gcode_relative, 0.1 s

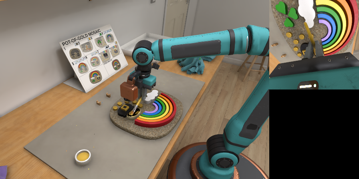R 399 269 101, 0 -2 -100, -96 -27 0, 10. Camera -124 783 645, 61 -55 -57, -65 -76 2

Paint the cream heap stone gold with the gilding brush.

G91 G1 X0.6 Y0.7 Z-0.3 A0.0 B0.0 C0.0 S6.4
